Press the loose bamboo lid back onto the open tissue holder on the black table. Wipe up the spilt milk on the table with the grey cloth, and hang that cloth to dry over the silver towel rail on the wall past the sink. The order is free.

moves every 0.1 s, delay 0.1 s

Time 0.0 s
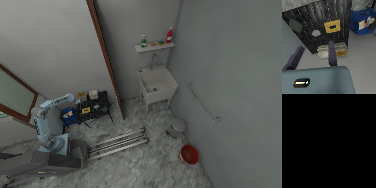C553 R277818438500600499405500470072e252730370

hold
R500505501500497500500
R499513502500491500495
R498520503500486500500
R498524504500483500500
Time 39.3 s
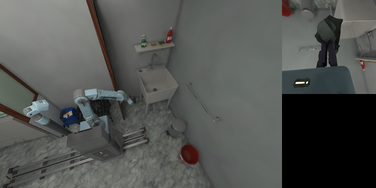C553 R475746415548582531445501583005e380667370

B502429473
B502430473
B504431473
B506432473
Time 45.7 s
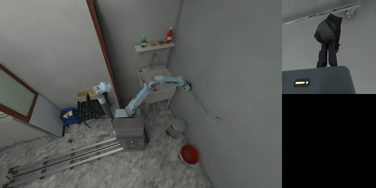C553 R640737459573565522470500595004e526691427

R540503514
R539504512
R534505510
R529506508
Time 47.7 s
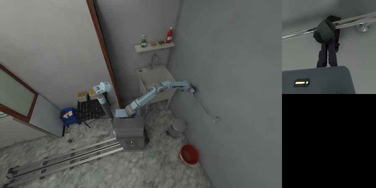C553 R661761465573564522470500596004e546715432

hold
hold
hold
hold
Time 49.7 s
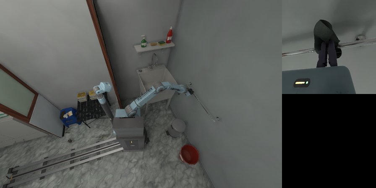C553 R653774463573564523470500595004e543710431

R499500502501501500507
R498500503500500500519
R497500504
R496500503500500500516
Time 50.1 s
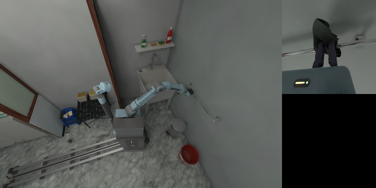C553 R652774463573564523471500596014e543710431

R493498502
R488496499
R478491494
R469487490
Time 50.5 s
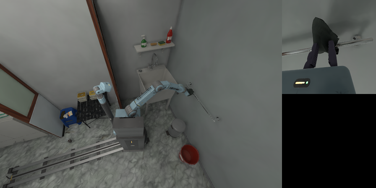C553 R648773464573564523471500596028e541707431

R463484488
R464486489
R472489492
R481493495
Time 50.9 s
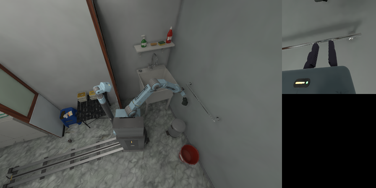C553 R632766458574564523471500596028e528692426

R491497498
R497499499
hold
hold
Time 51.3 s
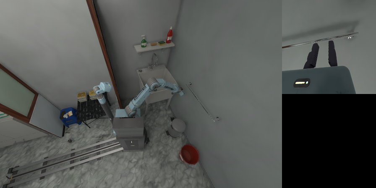C553 R629766458573564523471500596028e526690425

hold
R500500500
hold
hold
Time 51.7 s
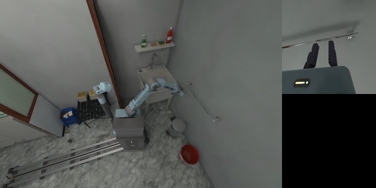C553 R629766458573564523471500596028e526690425

R500500501
R499500503 B500500498
R498500504 B500500497
R497500504500499500500 B500500496
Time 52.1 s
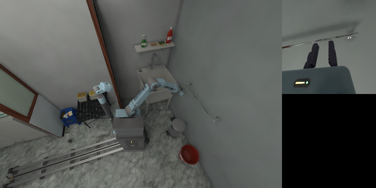C553 R629766458573564522471500596028e526690425

R496500506 B500500494
R495500508500498500500 B500499493
R494500510 B500499492
R494500510500498500500 B500499490
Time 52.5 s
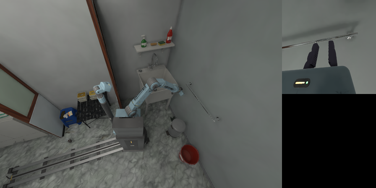C553 R629766458573564523471500596028e526690425

R493499513500497500500 B500500489
R493499512500497500500 B501499488
R491500515500497500500 B500499487
R491501517500497500500 B500499485
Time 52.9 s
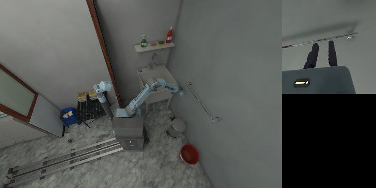C553 R629766458573564523470500595028e526689425

R490500517500497500500 B501499484
R488500519500497500500 B501499484
R488500519500497500500 B500499483
R488499520500496500500 B500498482
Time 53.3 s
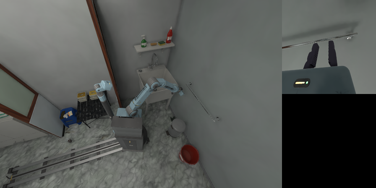C553 R628766458573564523471500596028e527689425

R488500521500496500500 B501498480
R487501522500496500500 B501499479
R485500523500496500500 B500499479
R485500523500496500500 B500498479
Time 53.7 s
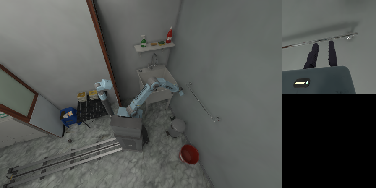C553 R629766458573564523471500596028e527688425

R485500525500495500500 B501498477
R485500526500495500500 B501498477
R485499525500495500500 B501499476
R484500526500495500500 B501499476
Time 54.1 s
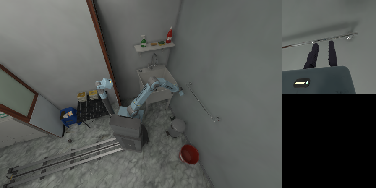C553 R629766459573564523470500595028e528687425

R483500527500495500500 B501498476
R484500525500495500500 B501498475
R484501527500495500500 B501498475
R483500526500495500500 B501498475
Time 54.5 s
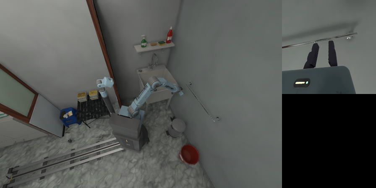C553 R629766459573564523470500595028e528686425

R484500526500495500500 B501498476
R484500527500495500500 B501499475
R483500527500495500500 B501499475
R483500527500495500500 B501498475
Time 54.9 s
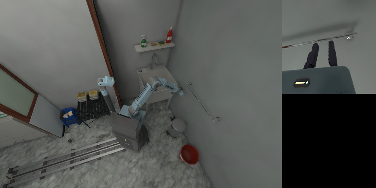C553 R628766459573564523470500596028e529686425

R485500525500495500500 B502498476
R485500525500495500500 B502499476
R484500525500495500500 B501499477
R484500524500495500500 B501498477
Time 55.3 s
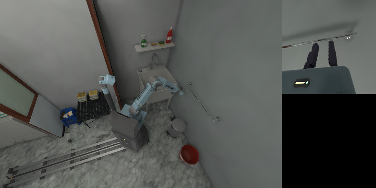C553 R628766459573564523470500595028e529685425

R485500525500495500500 B501498477
R486500524500496500500 B501499478
R486500521500496500500 B501499479
R486500521500496500500 B501499480
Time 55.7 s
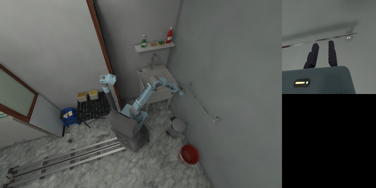C553 R628766459573564523470500595028e530684425

R488500520500496501500 B501499480
R488500520500496500500 B501499482
R489500518500496500500 B501499483
R489500518500497500500 B501499483
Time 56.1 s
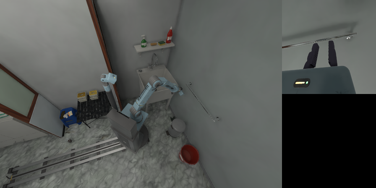C553 R628766459573564523470500595028e530684425

R490499516500497500500 B501499484
R490500516500497500500 B501499485
R492500514500497500500 B501500486
R493500513500497500500 B501500488
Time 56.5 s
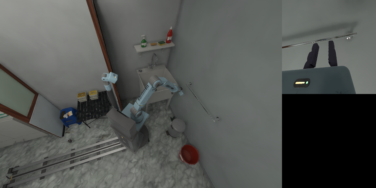C553 R628766459573564523470500595028e531683425

R493500512 B500500489
R495500510500498500500 B500500490
R495500510500498500500 B500500491
R497500507 B500500493
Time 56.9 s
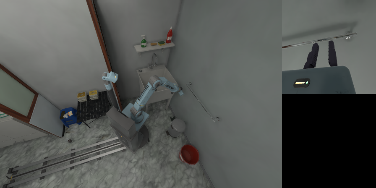C553 R629766459573564523470500595028e531683425

R496500507500499500500 B500500494
R497500505 B500500495
R499500502500499500500
R499501502 B500500499
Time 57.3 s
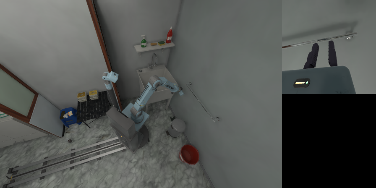C553 R629766459573564523471500596028e531683425

hold
hold
hold
R500501500
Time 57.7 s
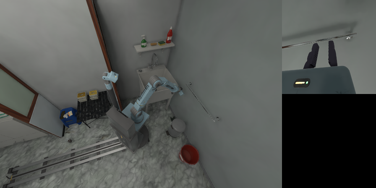C553 R628766459573564523470500595028e531683425

R500503500e500504500
R500507500e500507500
R500510500e500511500
R500513500e500514500
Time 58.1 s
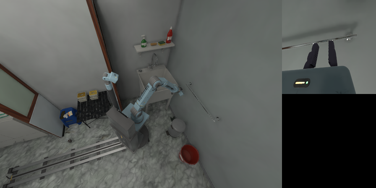C553 R628768459573564523470500595028e531685425

R500517500e500517500
R500519500e500519500
R500522500e501521500
R500525500e502523500
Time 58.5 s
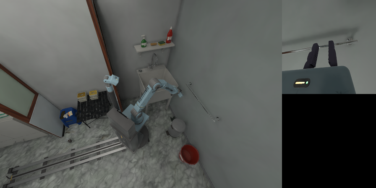C553 R628777459573564523470500595028e531694425

R500525500e502523500
R500523500e501522500
R500522500e501521500
R500521499e500521500
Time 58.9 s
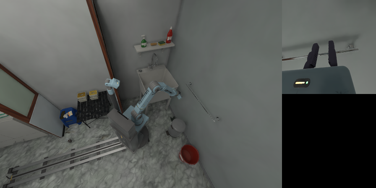C553 R628788459573564523470500595028e532704425

R500521499e500521500
R500520500e500521500
R500521500e500521500
R500520500e499521500
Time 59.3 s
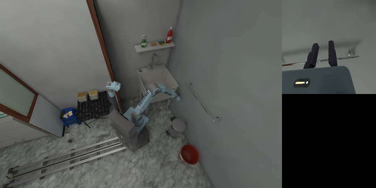C553 R628796459573564523470500595028e532711425

R500520500e500521500
R500519500e500520500
R500520500e500520500
R500519500e500520500
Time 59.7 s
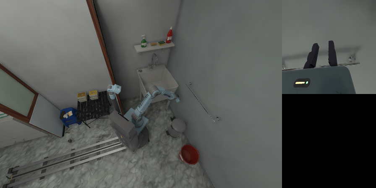C553 R628804459573564523470500595028e532720425

R500521500e501521500
R500521500e501521500
R500521500e500521500
R500522500e500522500
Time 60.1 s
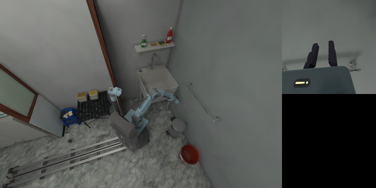C553 R628813459573564523470500595028e532728425

R500521500e500521500
R500520500e500520500
R500519500e500520500
R500519500e499520500
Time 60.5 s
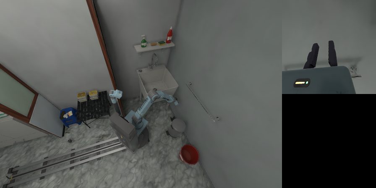C553 R628823459573564523470500595028e532738425

R500521500e500521500
R500523500e501522500
R500521500e500521500
R500521500e500521500
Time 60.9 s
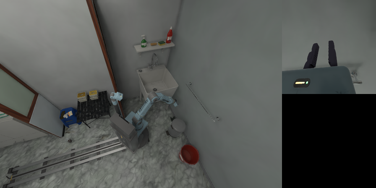C553 R628832459573564523470500595028e532747425

R500521500e500521500
R500521500e500521500
R500520500e500521500
R500520500e499521500
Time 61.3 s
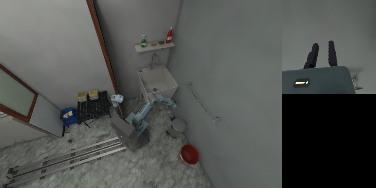C553 R628841459573564523470500595028e532756425

R500521500e499521500
R500521500e500522500
R500521500e500521500
R500521500e500521500
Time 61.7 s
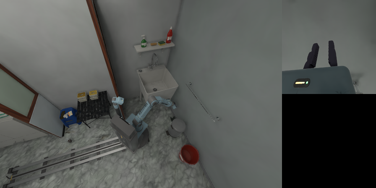C553 R628850459573564523470500595028e532765425

R500522500e500521501
R500521500e500521500
R500520500e499521500
R500517500e498520500
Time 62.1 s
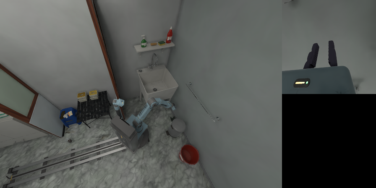C553 R628859459573564523470500595028e532774425

R500514500e497518500
R500511500e498514500
R500508500e499509500
R500505500
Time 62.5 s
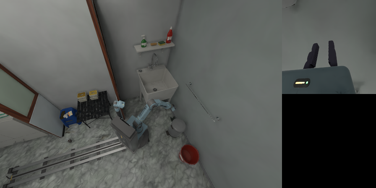C553 R628865459573564523470500595028e531783425

hold
hold
hold
R500502500
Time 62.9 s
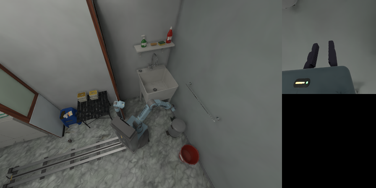C553 R628866459573564523470500595028e531783425

R500508500e500508500
R500516500e499517500
R500522500e499522500
R500521500e499521500
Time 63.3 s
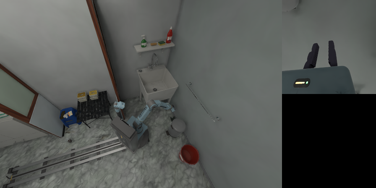C553 R628872459573564523470500595028e531789425

R500517500e500517500
R500509500e500510500
hold
hold
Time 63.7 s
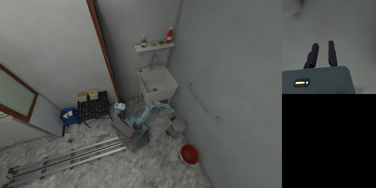C553 R629876459573564523470500595028e531794425

hold
hold
R500509502500500501500
R501520505499500503503
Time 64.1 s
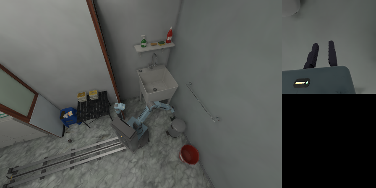C553 R629877459573564523470500595028e531794425

R502533508498500505503
R503542510498500507500
R503549512498500508500
R503552513497500508500
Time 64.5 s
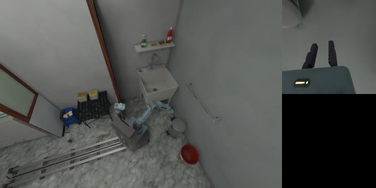C553 R630892463567571521470500595031e537800430

R503552513497500508500
R503553513497500509504
R503553512498500509500
R503553512498500508500
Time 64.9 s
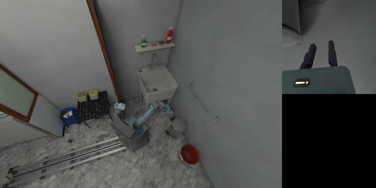C553 R631915468558580518470500595035e547813439

R504552510498501507500
R503553510497500507500
R504552507498500507500
R505552506498500507500
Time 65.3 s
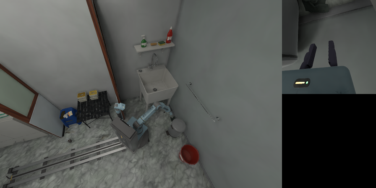C553 R633940473547587515470500596035e558835448

R506553504498500506500
R506553504498500505500
R507552503499500505500
R506552503499500505500
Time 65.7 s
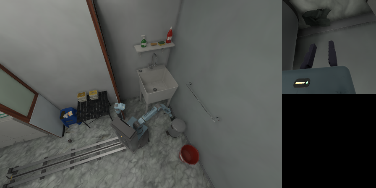C553 R636964475539591512470500596035e565856451

R506548502499500505500
R505545502499500504500
R504533501499500503500
R502522501499500502500
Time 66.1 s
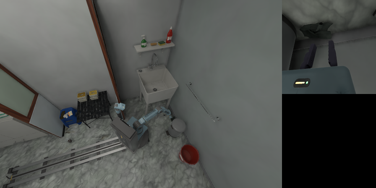C553 R638982476533594510470500596035e568876451

R502509501
hold
hold
hold
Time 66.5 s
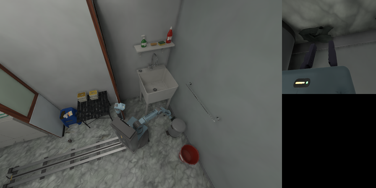C553 R638985476533594510470500596035e568879451

R504506502501499497500
R509513504502497494496
R514522506504495491500
R518526509505494488494
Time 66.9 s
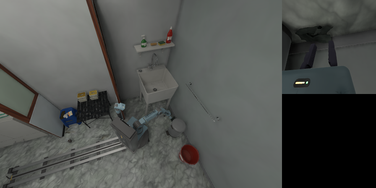C553 R642990478539591515466500594031e569885449

R519528508505494487500
R517525508505494488500
R512521505504496491500
R506517502502498495500
